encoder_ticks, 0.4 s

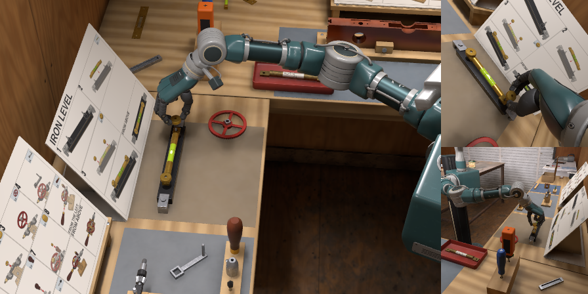R joints 93 17 -78 47 92 -66 -14, 744 -25 94, 0 0 -100, 73 68 0, 20, tips 16 29 124, 24 66 125, 6 63 125, -10 42 56, -22 42 51. Torso joints 565. Base. Camera 29 1102 1426, 31 -60 -74, -89 -45 -1
3109,2238,1166,2581,3089,1301,1885,20,16,29,124,24,66,125,6,63,125,-10,42,56,-22,42,51,565,0,0,2048

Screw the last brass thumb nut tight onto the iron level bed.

3108,2235,1168,2574,3090,1302,1873,5,16,41,121,23,59,123,6,57,122,-10,42,56,-22,42,51,566,0,0,2048
